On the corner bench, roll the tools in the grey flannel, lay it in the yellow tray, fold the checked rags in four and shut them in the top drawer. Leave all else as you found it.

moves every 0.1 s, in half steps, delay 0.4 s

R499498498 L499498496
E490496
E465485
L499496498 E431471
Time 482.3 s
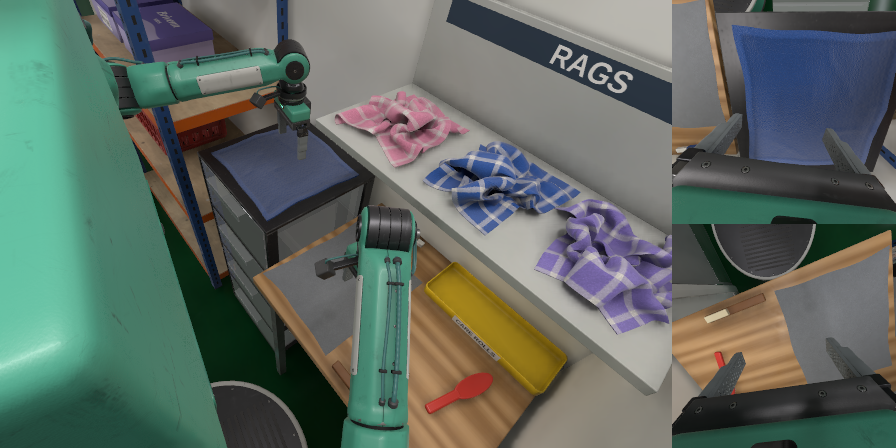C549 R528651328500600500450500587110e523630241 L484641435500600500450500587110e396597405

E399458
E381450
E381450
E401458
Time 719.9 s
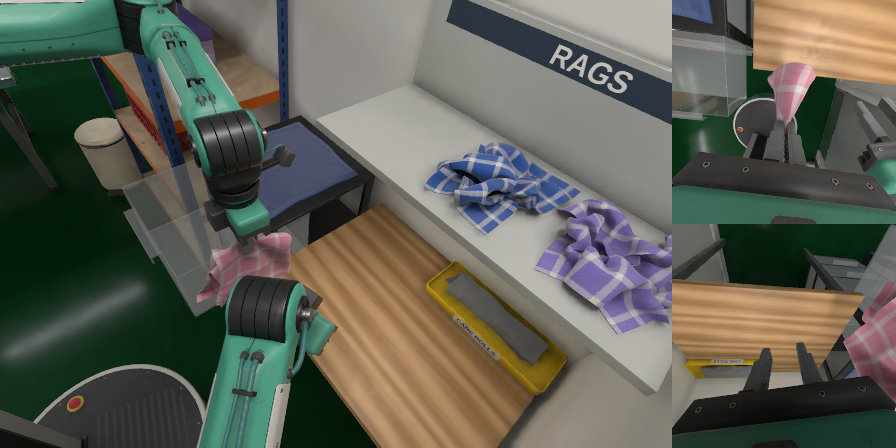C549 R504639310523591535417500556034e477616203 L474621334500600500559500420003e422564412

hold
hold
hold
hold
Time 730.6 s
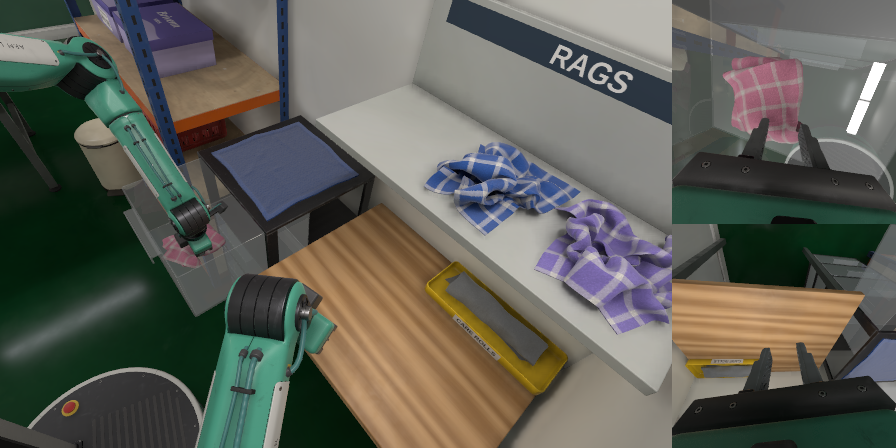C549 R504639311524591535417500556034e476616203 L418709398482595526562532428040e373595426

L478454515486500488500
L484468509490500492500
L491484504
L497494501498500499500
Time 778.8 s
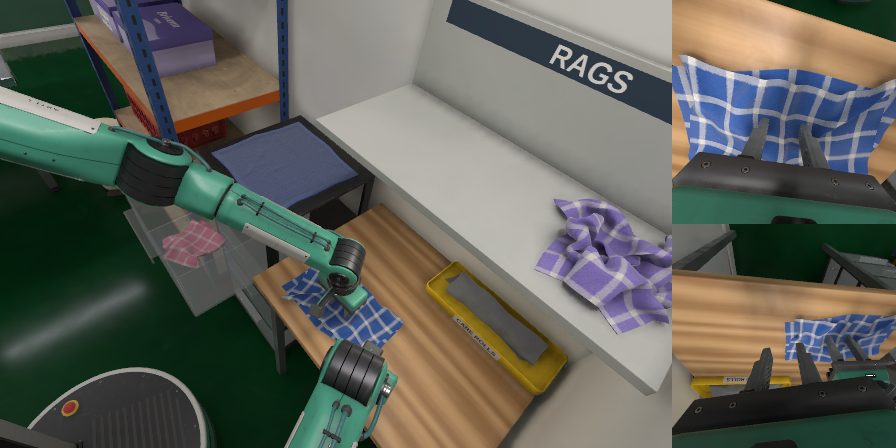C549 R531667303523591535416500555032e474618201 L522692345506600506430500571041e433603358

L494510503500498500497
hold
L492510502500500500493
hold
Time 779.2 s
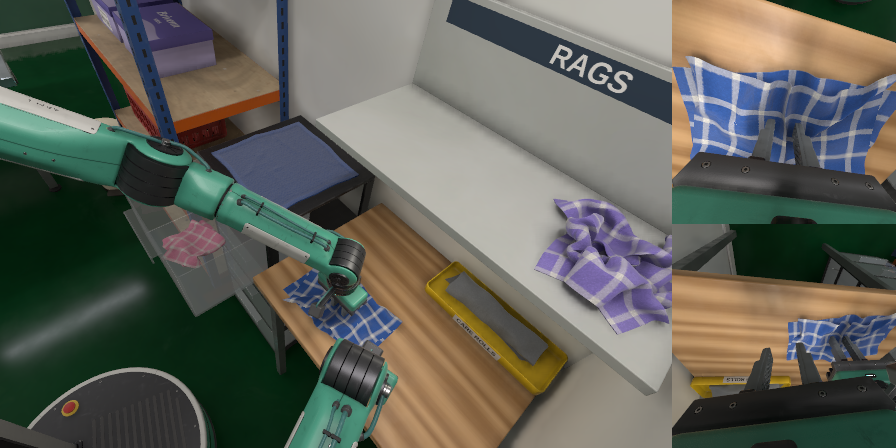C549 R531667303523591535416500555032e474618201 L522692345506600506430500571025e433603358

L492510502500500500492
L492510502500500500492
hold
hold
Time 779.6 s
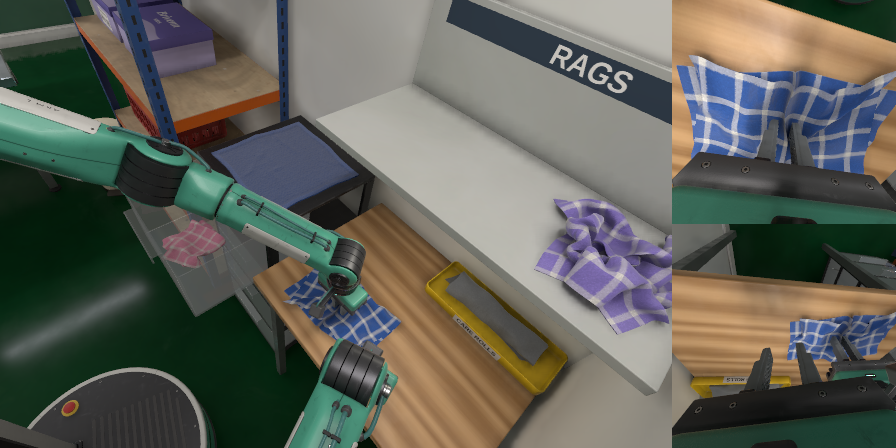C549 R531667303523591535416500555032e474618201 L522692345506600506430500571017e433603358

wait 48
L495506502
L495504502
L495502502
L494500503
L494498503500498500495
hold
L495500502
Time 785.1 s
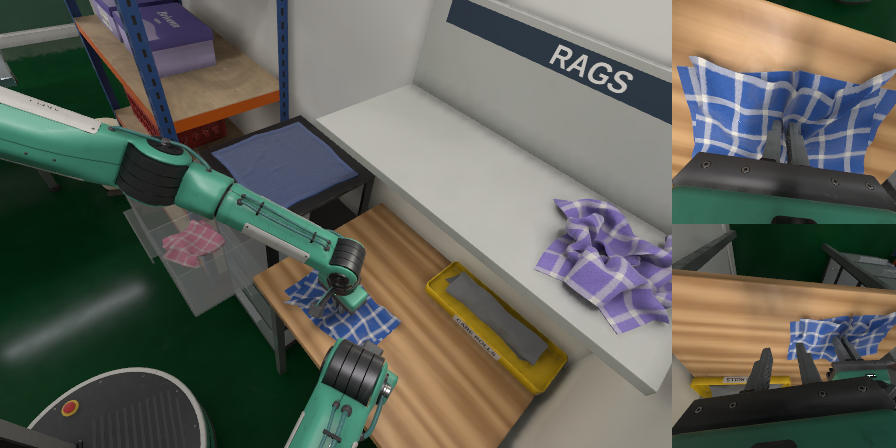C549 R531667303523591535416500555032e474618201 L522692345506600506430500571008e433603358

hold
hold
hold
L495492502
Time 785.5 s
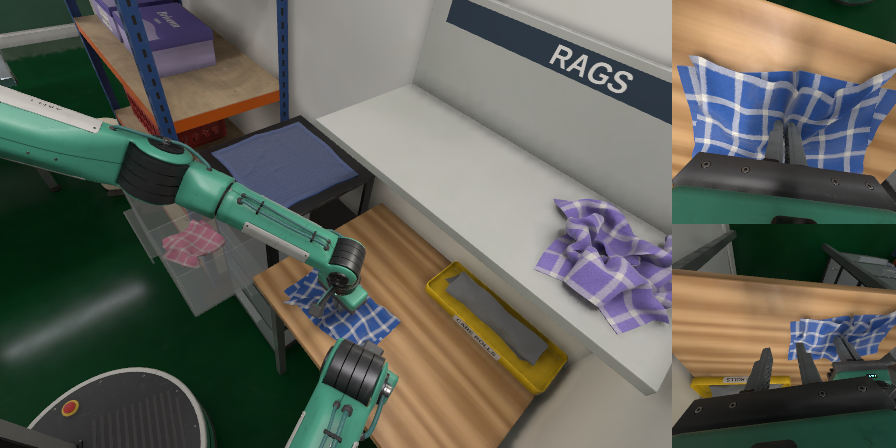C549 R531667303523591535416500555032e474618201 L522692345506600506429500571004e433603359

L493484501
L495476502
L495472502
L495468502
L494468499
L496474500
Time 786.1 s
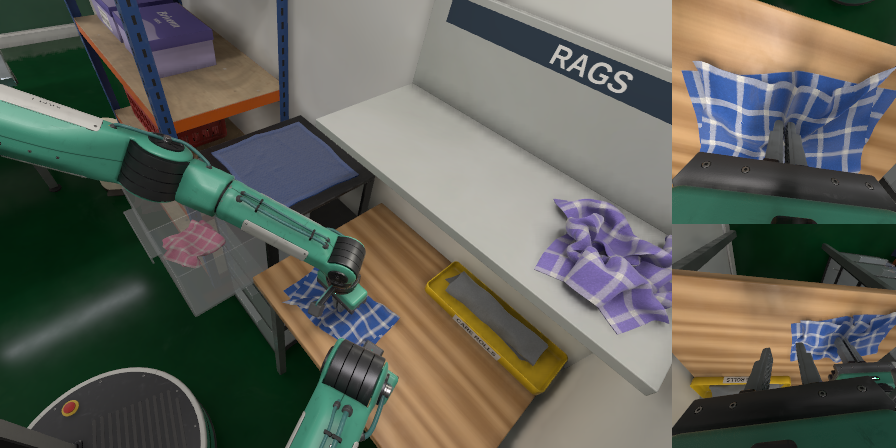C549 R531668303523591535416500555032e474618201 L521690345506600506429500571004e432603361

L496484500
hold
L496496500
hold
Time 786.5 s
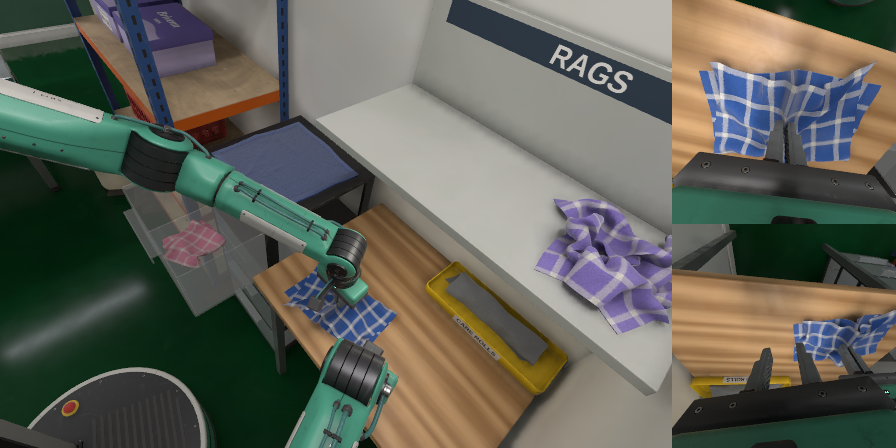C549 R531667303523591535416500555032e474618201 L521684345506600506429500571004e431602366

hold
L495484502
L493468501500502500500
L489454499499502502500e501482523
L488446498e502478526
L487442500499502502500
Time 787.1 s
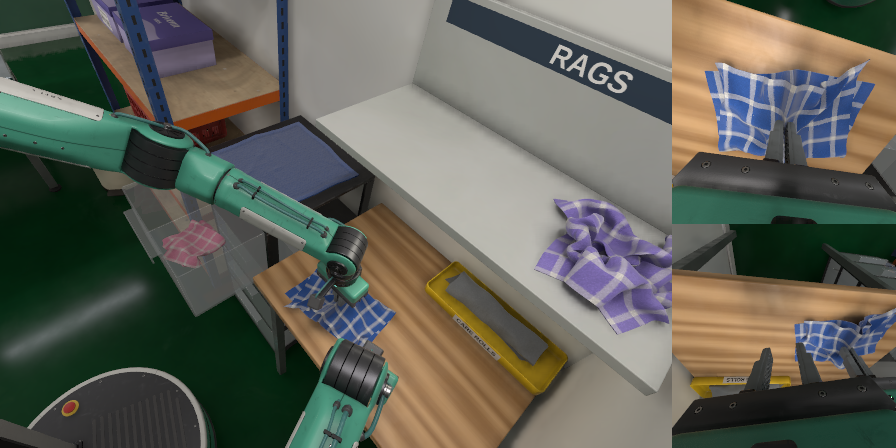C549 R531667303523591535416500555032e474618201 L521683345506600506429500571004e431602367

L482444499
L478446499499502502500
L473448499499502502500
L469452499499504502500
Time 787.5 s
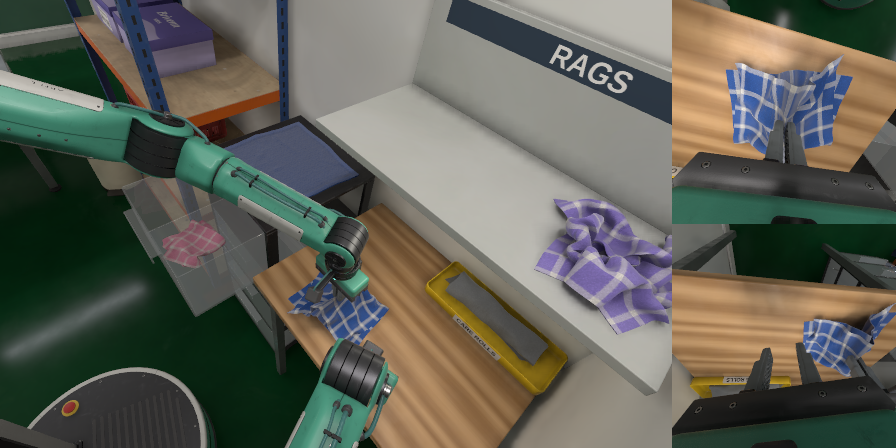C549 R531668303523591535416500555032e474618201 L520675345506600506430500571004e431599373

L464452499
L462454498499504502500
L462454500e486486534
L460454499497504501500e489484533
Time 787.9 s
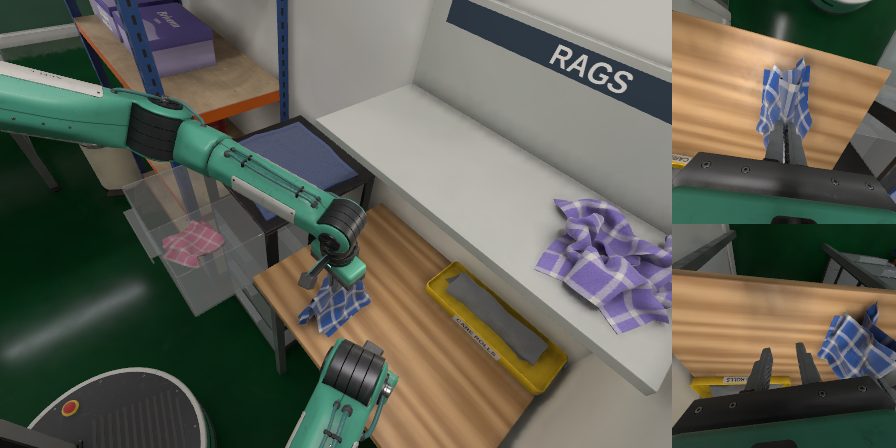C549 R531667303523591535416500555032e474618201 L517665345505600505431500572004e429596380

L462456500
L469464499499502502500
L478476499
L487486500
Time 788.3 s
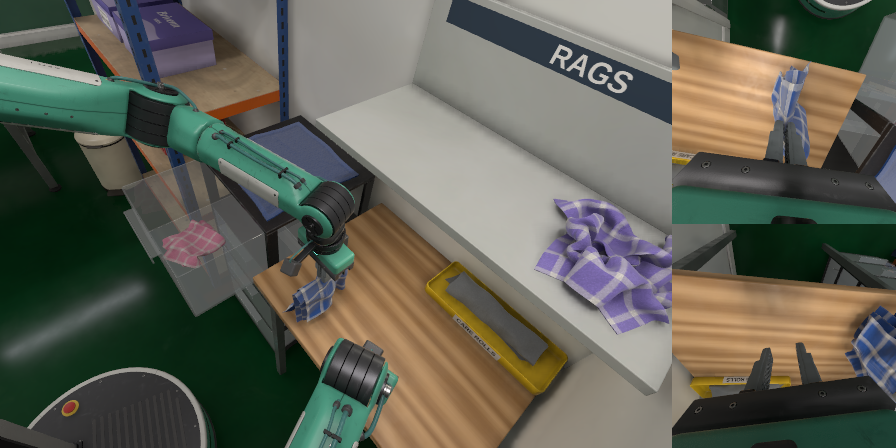C549 R531667303523591535416500555032e474618201 L510655344505600505433500574004e425594388

hold
hold
hold
hold
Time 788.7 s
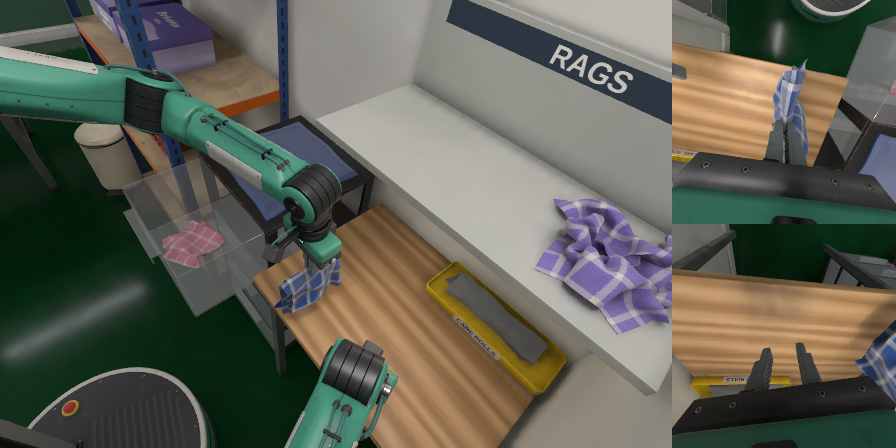C549 R531667303523591535416500555032e474618201 L503647344504600504434500575004e422592393

hold
hold
hold
L480492507498502499500
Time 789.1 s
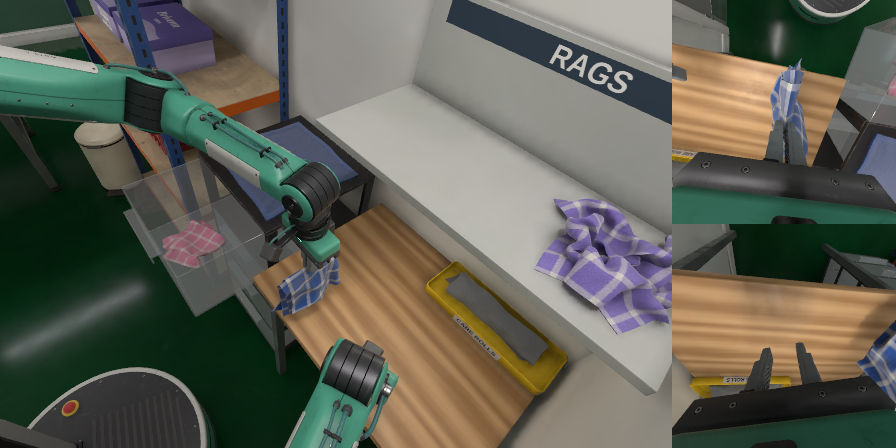C549 R531668303523591535416500555032e474618201 L502646344504600504434500575004e422592394

L463484514
L444476524496500500500
L433470527
L427468529494500499500
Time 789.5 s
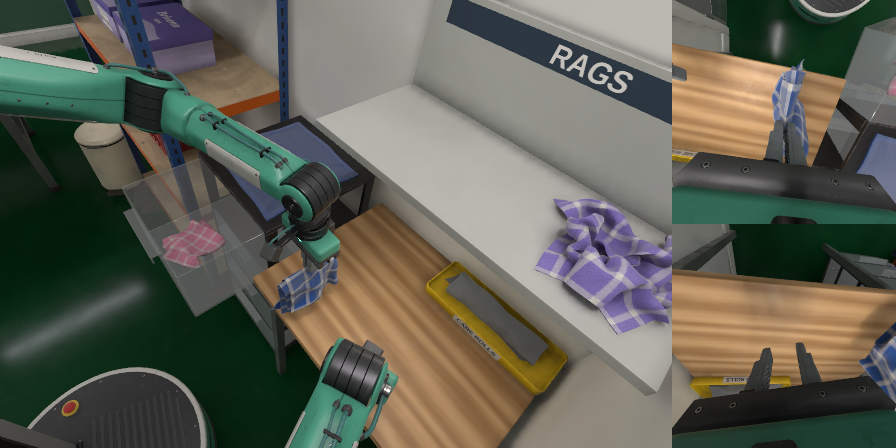C549 R531667303523591535416500555032e474618201 L502646344504600504434500575004e422592394

L428470527
L427470529496500500500
L427470529496500500500e446488548
L428474531495500502500
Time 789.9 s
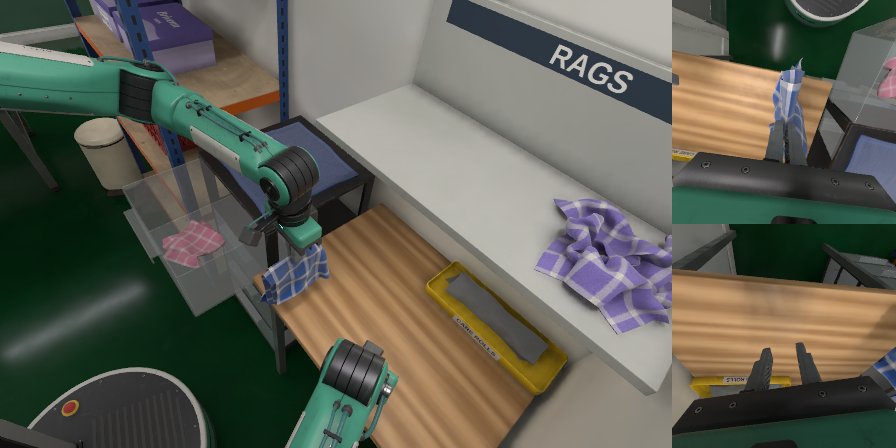C549 R531668303523591535416500555032e474618201 L494643347505600502435502576004e415592402

L432480536494500499500
L435488540494500499500
L437494545494500499500
L439500549493500496500
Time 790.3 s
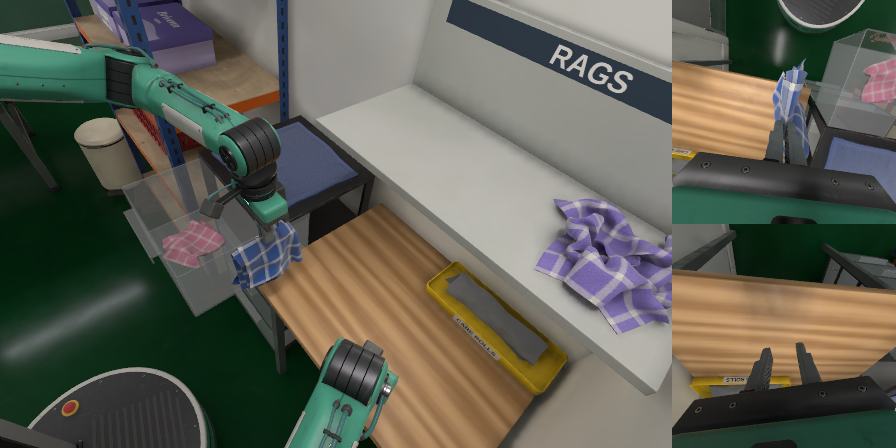C549 R531668303523591535416500555032e474618201 L478636354506600498435505576004e403591413

L440504552493500496500
L440506552493500496500
L443508551493500496500
L451518544493500496500
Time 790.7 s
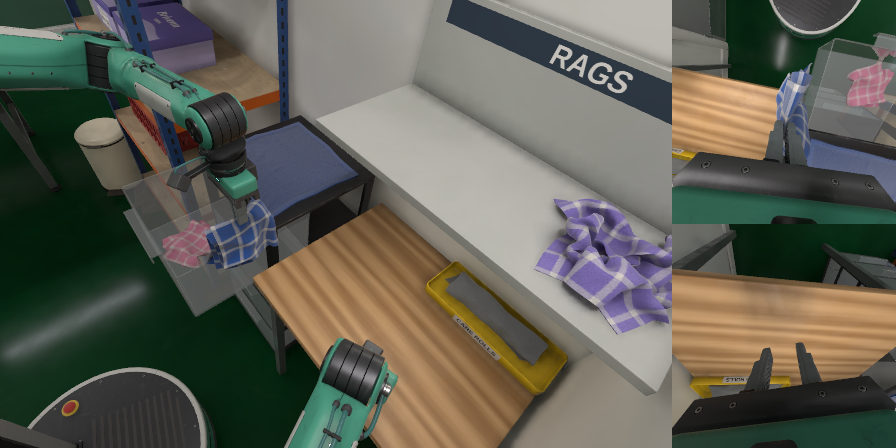C549 R531667303523591535416500555032e474618201 L466633361507600495435509576004e388590423

L461530534493500496500
L472548521493500496500e451500507
L483560514494500494500
L491570509493500492500
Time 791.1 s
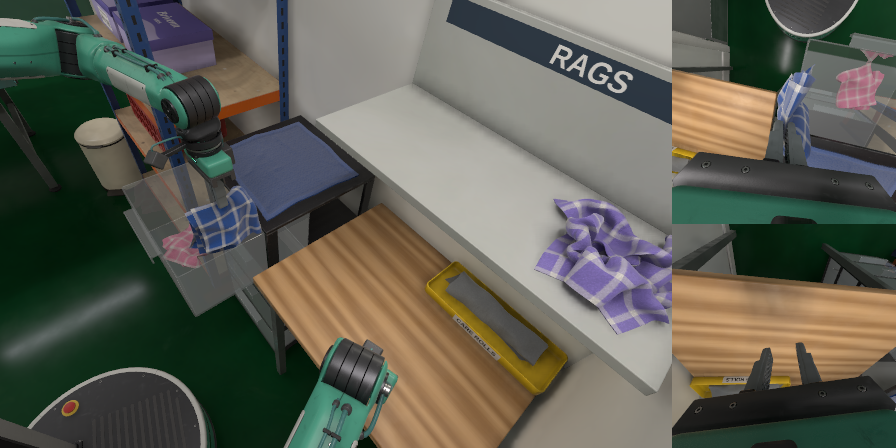C549 R531667303523591535416500555032e474618201 L452635373510599489435515575004e369588430

L494576503493500492500
L496578500492500493500
L496578500492500493500
L497578501494500494500
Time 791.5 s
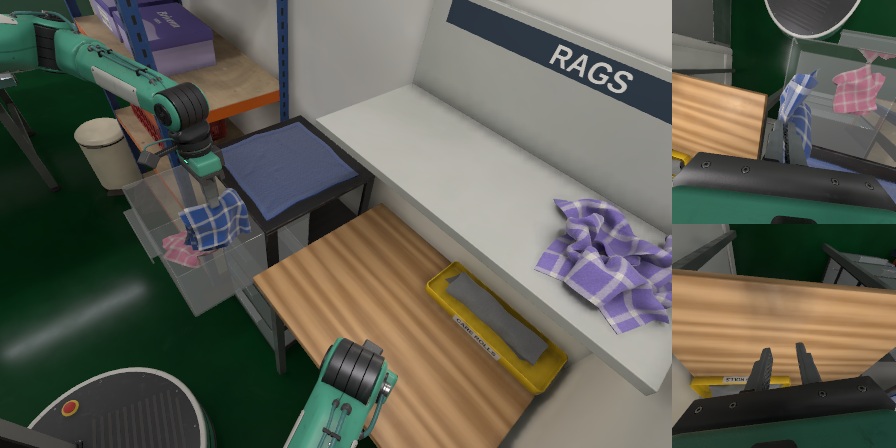C549 R531667303523591535416500555032e474618201 L446644378513598484436521574004e358588432

L498578499494500494500
L499576497494500494500e500526487
L501574498e502526488
L501560498497498496500e505524487
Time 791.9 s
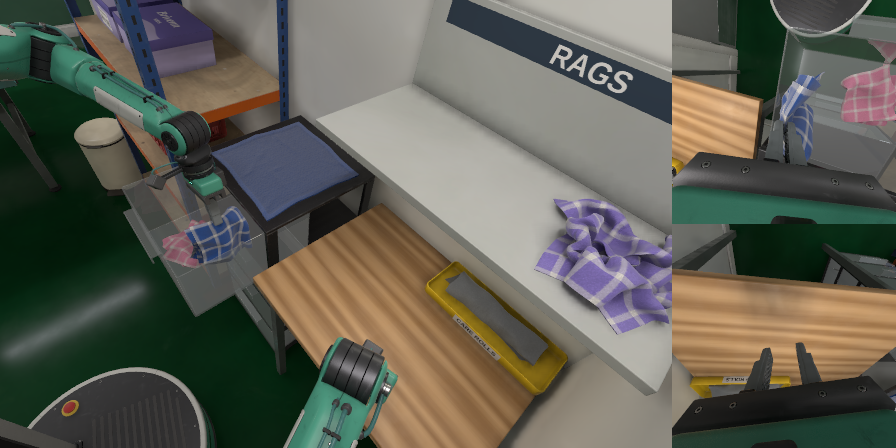C549 R531667303523591535416500555032e474618201 L446659379517596479437527573004e352594430

L499542497e503520490
L498518499499500497500
L498506499
hold
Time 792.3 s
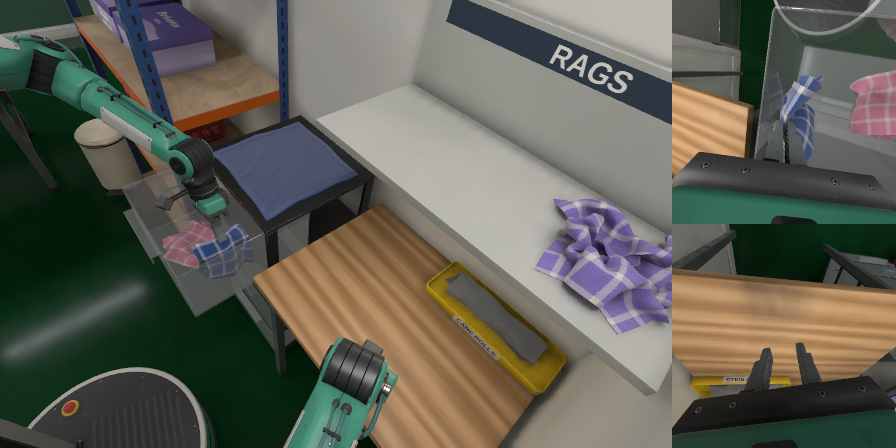C549 R531667303523591535416500555032e474618201 L446677379521594475439533572004e352599427

hold
hold
hold
L499496497
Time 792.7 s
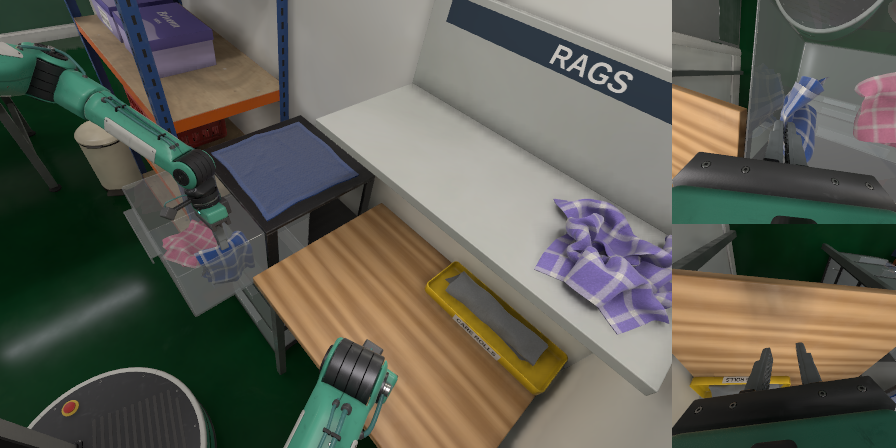C549 R531667303523591535416500555032e474618201 L446683379522594474439534571004e352602426

L500496496
hold
hold
hold
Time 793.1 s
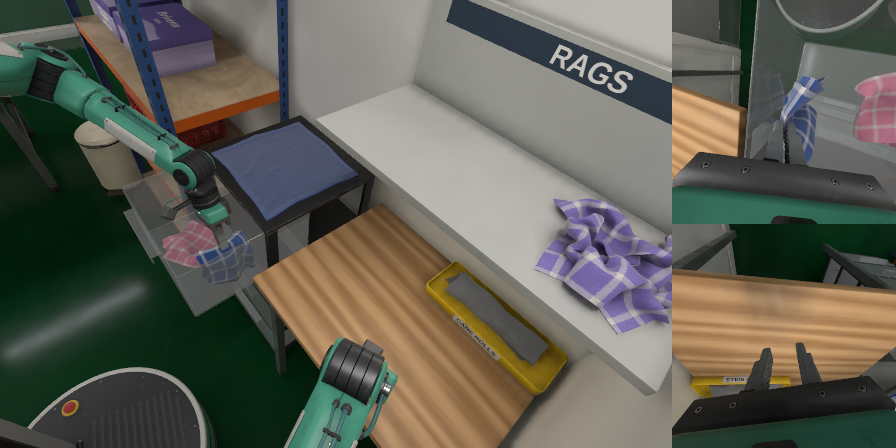C549 R531667303523591535416500555032e474618201 L446683379522594474439534571004e352602426

hold
hold
hold
hold
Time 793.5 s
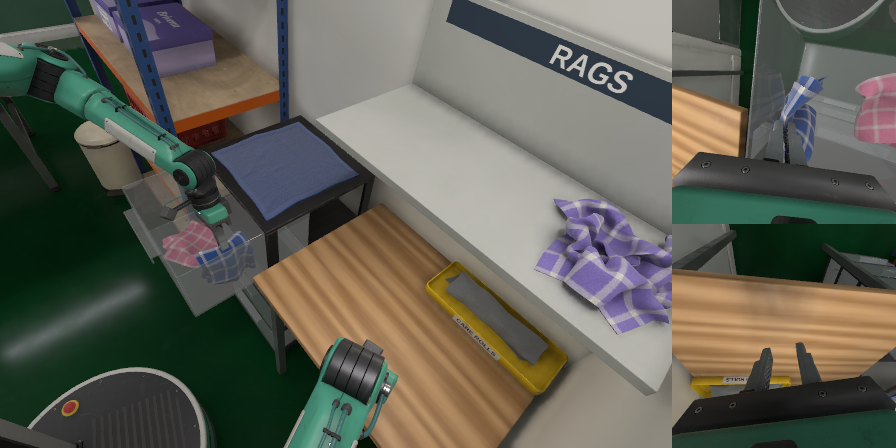C549 R531667303523591535416500555032e474618201 L446683379522594474439534571004e352602426

L498510499
L498522499
L497532501
L498534504
L492532510
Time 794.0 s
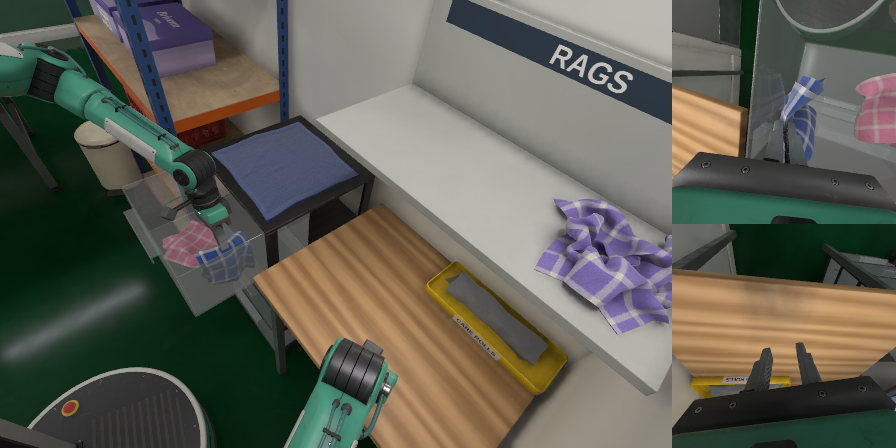C549 R531667303523591535416500555032e474618201 L446683379522594474439534571004e352602426

L484528516
L476524523
L474522527
L474520527
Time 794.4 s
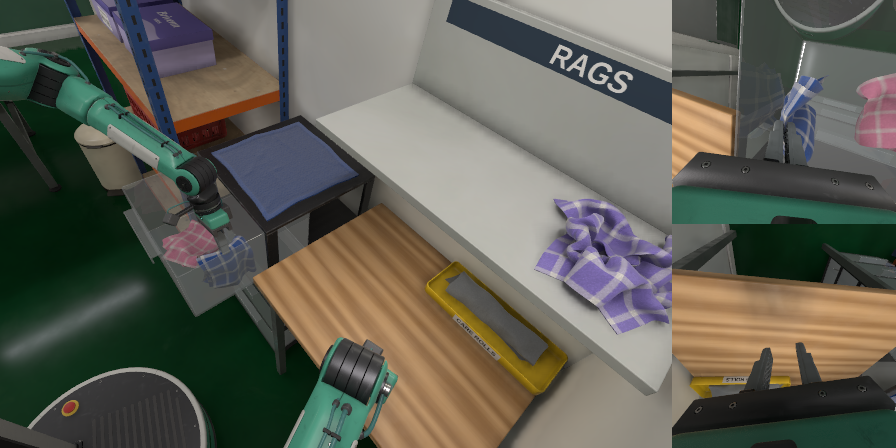C549 R531667303523591535416500555032e474618201 L446688379522594474439534571004e352604424

L475522525
L477524526
L477526526
L478526524
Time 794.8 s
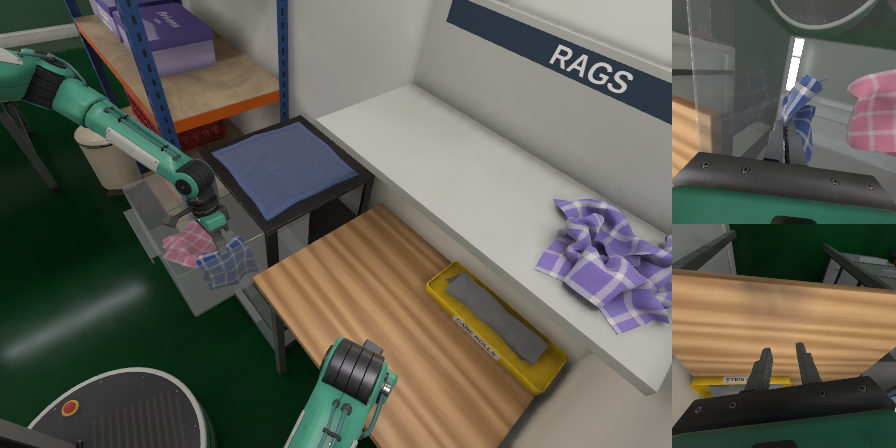C549 R531667303523591535416500555032e474618201 L442695384522594474439534571004e349604424

L476528523
L477528522
L478528524
L478528524e498500499
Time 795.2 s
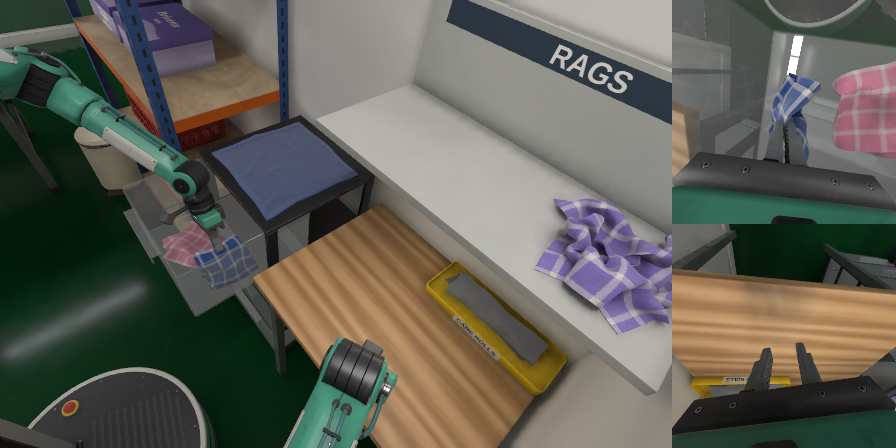C549 R531667303523591535416500555032e474618201 L438700390522594474439534571004e346604425

L478528524
L479526522
L477528522
L480530521
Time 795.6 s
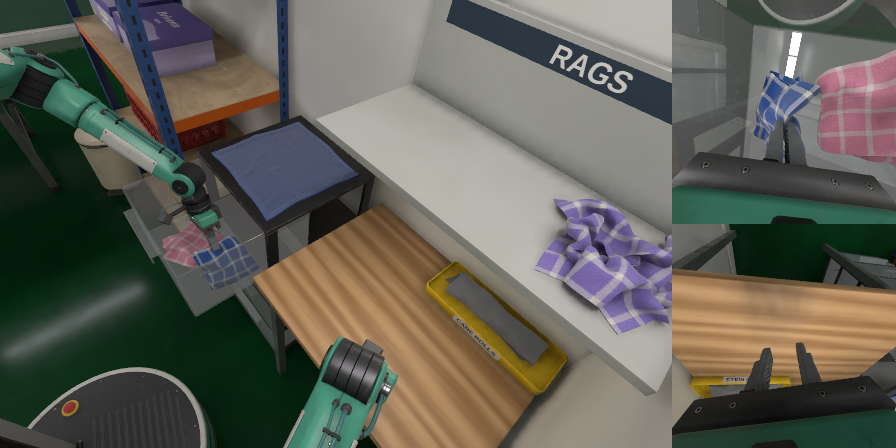C549 R531667303523591535416500555032e474618201 L433707395522594474439534571004e344605424

L481530519
L483524514
L488516509
L495506504
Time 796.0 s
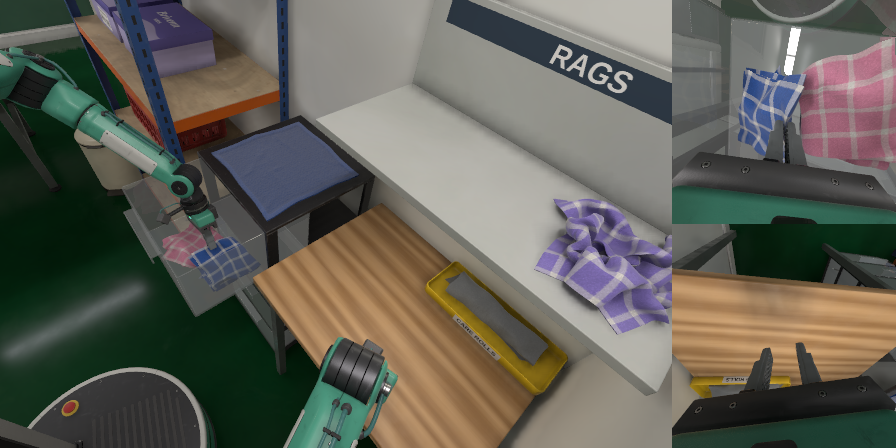C549 R531667303523591535416500555032e474618201 L429713400522594474439534571004e342605424

hold
hold
L498498499
L499496497
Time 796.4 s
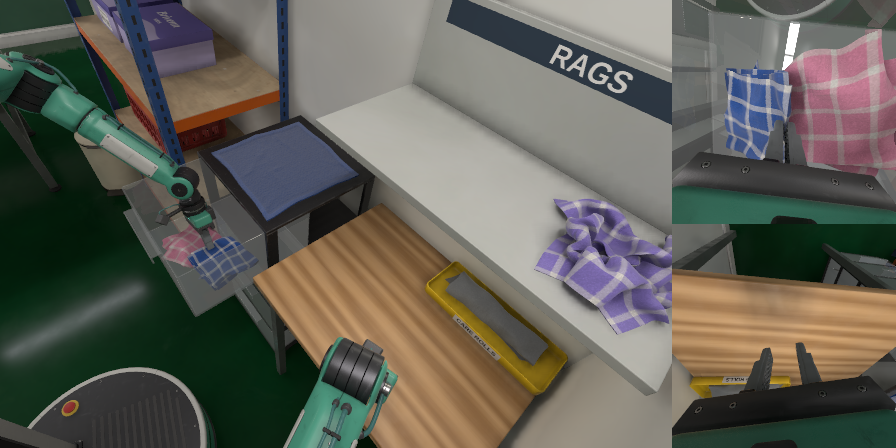C549 R531667303523591535416500555032e474618201 L425718403522594474439534571004e342607423

L503484495
L508468490
L510454485498500499500
L512444482
L514438483
